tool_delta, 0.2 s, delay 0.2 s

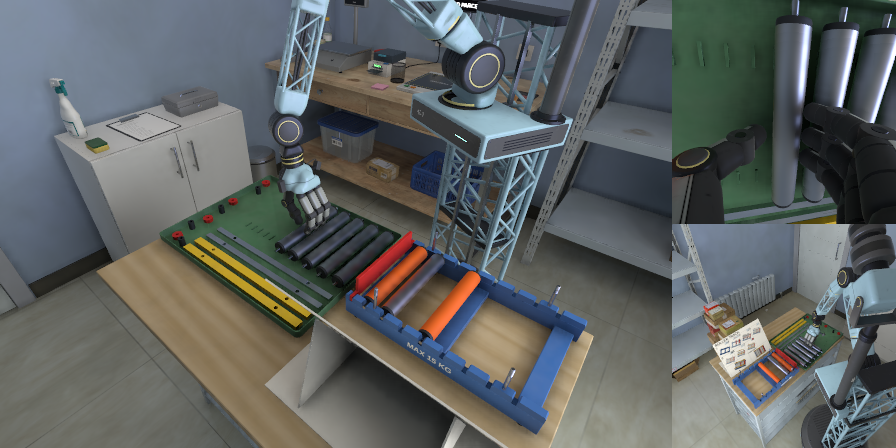R -91 668 910, 15 98 -12, 76 -19 -62, 40, tips 0 -32 176, 30 30 178, 0 30 178, -30 30 178. Base. Camera 715, 0 60 80, 100 0 0

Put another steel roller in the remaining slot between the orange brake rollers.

R499498513499499500501t500500500i500500500m500501500r500501500 B500500500
